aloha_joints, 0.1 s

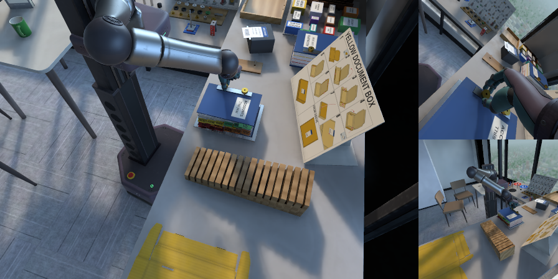R joints 50 73 62 110 142 -43 99, 411 87 108, 0 -1 -100, -26 96 -1, 16, tips 13 31 124, 24 62 125, 6 61 124, -10 43 56, -22 42 51. Torso joints 892. Base. Camera 708 -597 882, -26 47 -84, 89 45 -2
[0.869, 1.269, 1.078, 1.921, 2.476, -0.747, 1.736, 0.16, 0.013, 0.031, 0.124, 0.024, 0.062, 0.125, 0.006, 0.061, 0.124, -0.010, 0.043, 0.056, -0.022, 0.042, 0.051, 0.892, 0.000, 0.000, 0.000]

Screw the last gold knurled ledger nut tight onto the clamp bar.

[0.921, 1.253, 1.066, 1.984, 2.456, -0.611, 1.874, 0.01, 0.018, 0.051, 0.118, 0.022, 0.053, 0.122, 0.006, 0.054, 0.121, -0.010, 0.042, 0.056, -0.021, 0.042, 0.051, 0.892, 0.000, 0.000, 0.000]
